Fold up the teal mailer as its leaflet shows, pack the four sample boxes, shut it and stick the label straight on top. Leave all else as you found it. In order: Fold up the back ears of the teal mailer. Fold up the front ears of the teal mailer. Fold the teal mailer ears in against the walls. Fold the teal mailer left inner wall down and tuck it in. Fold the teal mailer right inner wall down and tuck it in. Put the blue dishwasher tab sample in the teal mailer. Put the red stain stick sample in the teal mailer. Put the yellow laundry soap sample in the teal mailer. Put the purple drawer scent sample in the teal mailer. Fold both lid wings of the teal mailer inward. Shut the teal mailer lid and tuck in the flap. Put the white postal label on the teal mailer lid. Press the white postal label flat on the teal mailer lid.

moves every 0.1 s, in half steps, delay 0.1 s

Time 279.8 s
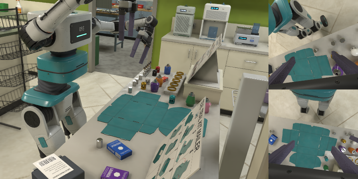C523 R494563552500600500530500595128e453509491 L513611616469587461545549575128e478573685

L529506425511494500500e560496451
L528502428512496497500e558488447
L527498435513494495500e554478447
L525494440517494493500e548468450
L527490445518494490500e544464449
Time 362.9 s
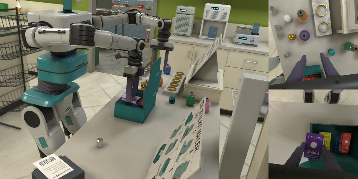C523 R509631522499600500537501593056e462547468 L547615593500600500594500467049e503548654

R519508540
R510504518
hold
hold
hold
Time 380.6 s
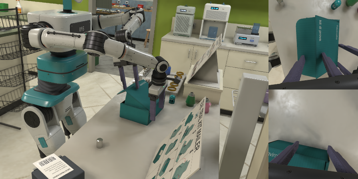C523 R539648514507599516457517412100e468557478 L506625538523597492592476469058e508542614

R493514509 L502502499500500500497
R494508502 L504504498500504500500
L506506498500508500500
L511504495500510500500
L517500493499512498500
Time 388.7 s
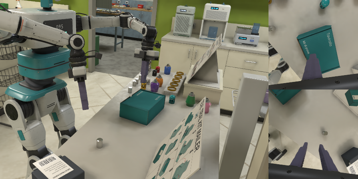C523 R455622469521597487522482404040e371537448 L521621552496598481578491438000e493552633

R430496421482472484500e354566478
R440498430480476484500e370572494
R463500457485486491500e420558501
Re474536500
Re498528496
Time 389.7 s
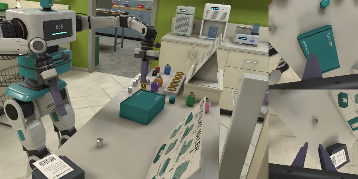C523 R441621452536591479537465414036e344560444 L521621552496598481578491438000e492551633

Re500524500 Le500500500
Re501528502
Re503526501
Re503520501
Re501526502
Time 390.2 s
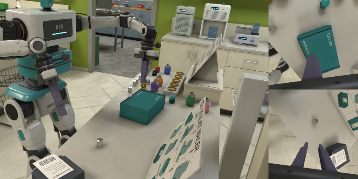C523 R441621452536591479537465414036e345566445 L521621552496598481578491438000e492552633

Re501528502
R500502500e503528503
Re503530503
Re506530504
Re507536506
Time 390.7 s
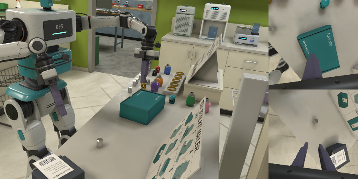C523 R441621452536591479537465414036e345574445 L521621552496598481578491438000e492552633

Re508540508
Re510544509
Re514548512
Re515556515
R500500500e518558518
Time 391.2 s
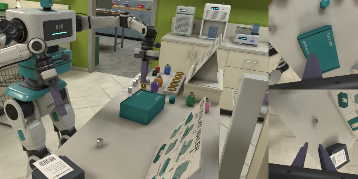C523 R441621452536591479537465414036e348587448 L521621552496598481578491438000e492551633

Re524560520
Re528562525
Re533564532
Re536562535
Re540560538
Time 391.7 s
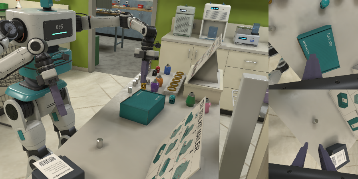C523 R441621452537591480537466414036e356604456 L521621552496598481578491438000e492551633

R494504490495498498500e510542530
R477506460481490491500
R467510438470482484500
R469512431462480481500e379500531
R474512433460484482500e392510547
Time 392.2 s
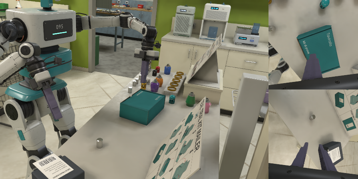C523 R436623442547583470541449424036e339609463 L521621552496598481578491438000e492551633

R475512435458486483500e408514560
R477516434459488485500
R477518434460492486500
R478520438460494488500
R487522447468496490500
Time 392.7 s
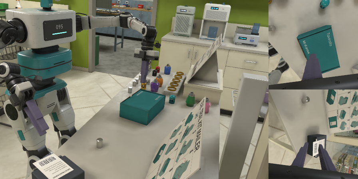C523 R430627424562559449539420455036e318613480 L521621552496598481578491438000e492551633

R494522459477498492500
R501520476488498496500
R504516490493500499500
R503508497
hold
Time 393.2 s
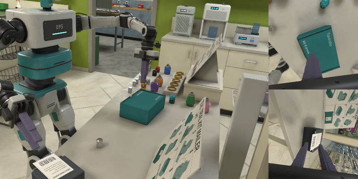C523 R429632416566547441535412469036e317615485 L521621552496598481578491438000e492551633

hold
R507506491
R516514480
R523520471
R527522467
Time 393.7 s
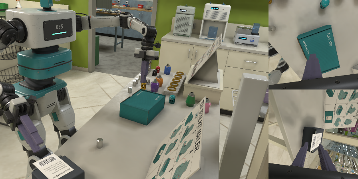C523 R431634413566547441535412469036e320616483 L521621552496598481578491438000e492551633

R529522471
R525518477
R517512484
R510508492
R505504496
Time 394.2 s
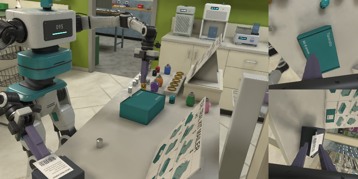C523 R438639407566547441535412469036e327618479 L521621552496598481578491438000e492551633

hold
hold
R498500501500500500464
hold
hold
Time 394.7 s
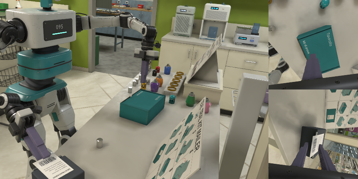C523 R438639406566547441535412469033e327618479 L521621552496598481578491438000e492551633

hold
hold
hold
hold
hold
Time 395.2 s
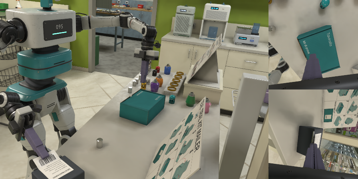C523 R438637406567544440533410471000e327618479 L521621552496598481578491438000e492551633

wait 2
R497520503
hold
R495520504
R494518507
R491516510
R483508516
R474500526
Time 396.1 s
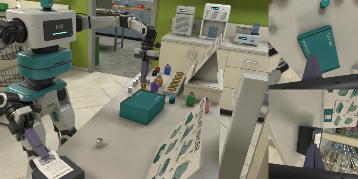C523 R438637406567544440533410471000e326618480 L521621552496598481578491438000e492551633

R464484534
R467464531
R471446525
R473436524
R480432519
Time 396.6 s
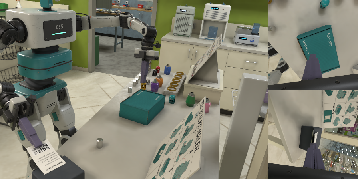C523 R429628414566547441535412469000e317613482 L521621552496598481578491438000e492551633

R488436512
R494452507
R497470503
R500484500
hold
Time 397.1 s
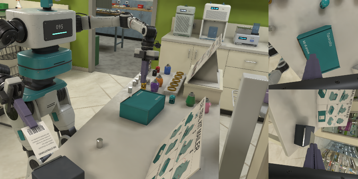C523 R427615417566547441535412469000e315609478 L521621552496598481578491438000e492551633

hold
hold
hold
hold
R499500498
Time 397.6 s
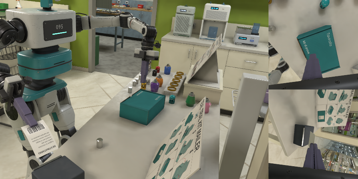C523 R427614416566547441535412469000e315609478 L521621552496598481578491438000e492551633

hold
hold
hold
R514500503500498500500 L503500501
R531498507500494500500 L504502500499498498500
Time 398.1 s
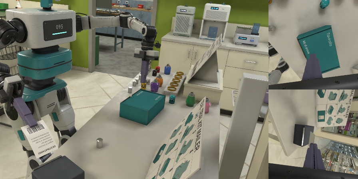C523 R428614416566547442535412469000e316609477 L521621552496598481578491438000e492551633

R556498514503490501500 L511504500498496496500
R578496521503486501500 L515504500498496494500
R598496528502480504500 L518504501497496493500
R609496533502478504500 L520506502497494493500
R606494542501480502500e586498457 L522506502497494493500
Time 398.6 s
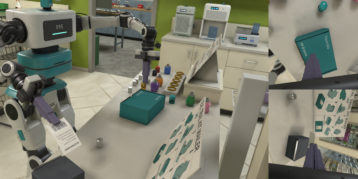C523 R450613423573550452542413473000e331605463 L525622552502598479580486442000e492552634

R599494556503484501500e590518477 L522506502497494493500
R589496573503488503500e595528493 L522506502496494491500
R578498589504492505500 L522506502496494491500
R569500599504496505500 L522506502495494493500
R562500602504498505500 L520506502495494493500
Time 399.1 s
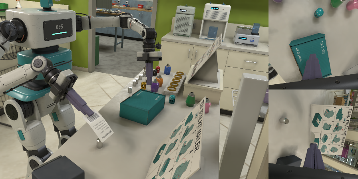C523 R473613444574554460547416475000e357612462 L531624552511596476582478447000e492553636

R558498602e592514518 L520504502497494493500
R556498598502500504500e578470485 L518504501497494493500
R552500593e572426455 L520504500497496493500
R547502587e571410453 L518506501495496493500
R546506589502498499500e578412469 L518506501495494493500
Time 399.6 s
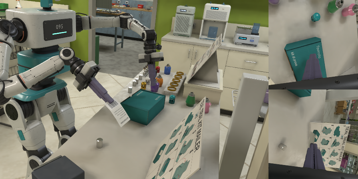C523 R488613470573556460549417474000e380601458 L537625553518595473583470452000e492554638

R552506598501498497500e591414490 L516504502498494494500
R554506603498498496500e603422513 L515504500498496494500
R553506606498498496500e606436536 L511502500
R554506608499500498500e603452555 L505502502499498498500
R554506608498500496500e597464570
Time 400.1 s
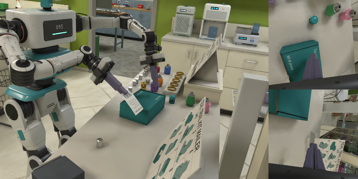C523 R502614498575552459546415476000e408582465 L540626553523593472583466456000e492554639

R553508610498498496500e585476579
R549512612498498496500e577472587
R545514607498498496500e570458590
R537516595498498496500e558452586 L500500500
R528516577500498496500e542456576
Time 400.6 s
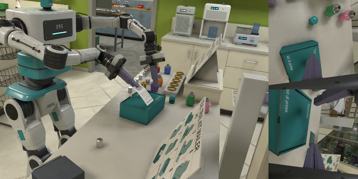C523 R515617527577548458543412478000e429573489 L540626553523593472583466456000e492554639

R518512553e528464556
R510506528e517472536
R503502512500500500500e506488515
R501500502
hold
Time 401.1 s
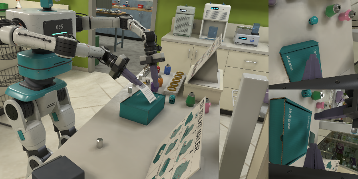C523 R518619535578547458541412478000e433567498 L540626553523593472583466456000e492554639

hold
hold
R499506498 L500502494
R498512496e500494500 L497504488502500499500
R497516497e502490504 L494506476503498497500
R496518502e503492507 L492510466505498496500
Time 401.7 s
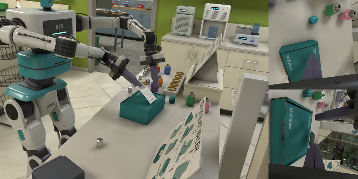C523 R517621534578547458541412478000e433566498 L540626551524593473583466456000e492554636

R492524506499500498500e504504509 L489514459507498497500
R488524507497500493500e504502516 L490514454509496496500e500500444
R486526508494500490500e506500524 L488514451508496494500e499494435
R486528508494500490500e506508524 L486514452507496495500
R488534507494500490500 L487520453506498498500
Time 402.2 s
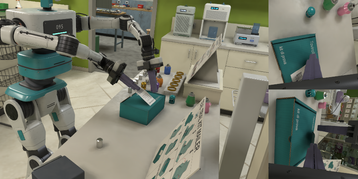C523 R514627536581541457536409481000e434567503 L537630539528594481583466456000e493554620

R491532504494500490500 L487516453506498498500
R493528503495500489500 L486514456
R494522502496500491500 L487514464
R499514503 L492510475499500498500
R499506503 L496508484
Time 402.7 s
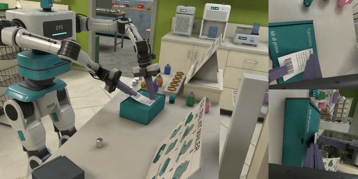C523 R512635537584531455527405485000e434574507 L534634528530594484583466456000e491557609

L497512493e498498490
L499518498
L500516500
L500512500
L500510500
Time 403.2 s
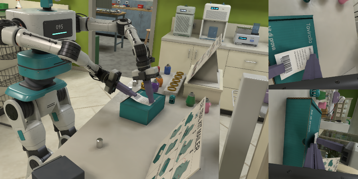C523 R512635537584531455527405485000e434574508 L533637526530594484583466456000e491558607

hold
hold
R502494499500500500516
R504488498
R502490499
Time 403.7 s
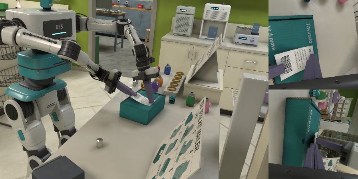C523 R513634537584531455527405486000e435573507 L533637526530594484583465456000e491558607

hold
R495500504
R492500506
R480500510
R468500516500500500497
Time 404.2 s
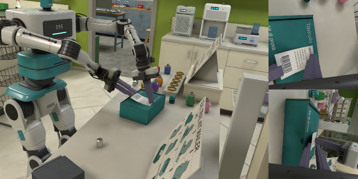C523 R510633538584531455527405485016e435572508 L533637526530594484583465456000e491558607

R455504523502500504500
R450510525503500507500
R466522516505500507500
R487534505505500507500
R504538498
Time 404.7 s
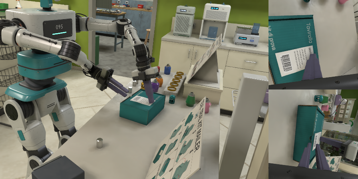C523 R500637543582537457532407483016e434575508 L533637526530594484583465456000e491558607

R509534496
R509520496 L496510502502500504500
R507510495 L492510506504500505500
R505504496 L480510510506500508500
L470512517507500512500
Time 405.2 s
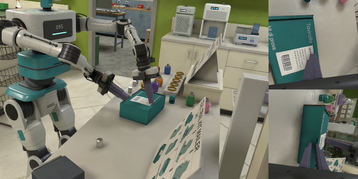C523 R502642543582537457533407482013e434577509 L532637527528595485584468456000e491558607

L463512520509500516500
L457514522510500518500
L454514526510500520500
L449514528510500520500
L447514529510500520500
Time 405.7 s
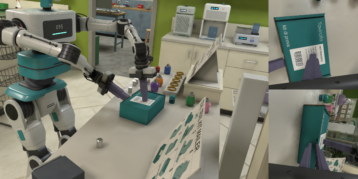C523 R502642542582537457533407482013e434577509 L522638532515599492587483454000e491558608

L449514528510500520500
L452514526510500520500e500498500
L455514523510502518500
L468512518
hold
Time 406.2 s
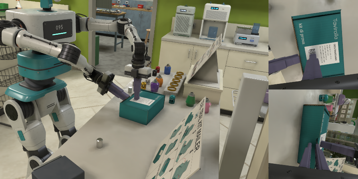C523 R502642543582537457533407482013e434577509 L512639537503600498588496453000e491557610

hold
hold
L495500504
L497488508503500503510
R497494497 L505470517501500502508
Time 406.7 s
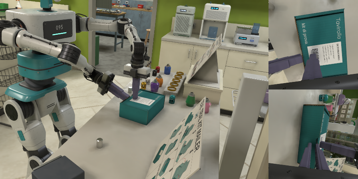C523 R502642542582537457533407482013e434577509 L512638538502600499588498453000e491557610

R488484496501500502503 L513456531500498500517
R476470490502500504500 L521452550
R470460480502500506514 L524454568500500500523
R468454464504500509500e497436456 L531458578
R466452449505500513514e493414451 L532462582501500502528
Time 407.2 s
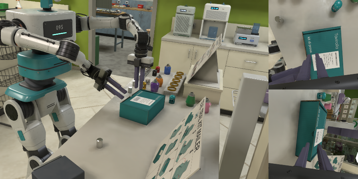C523 R496633537581542458537409481027e434568501 L517626553502600499589498454031e493551625

R467454438508500514500 L532464582
R469458431509502516514 L531466585501500502513
R472458427510502518500 L533464584
R473458431510500518511e446440418 L530464583502500499509e487484557
R476462436509500516500 L527468575
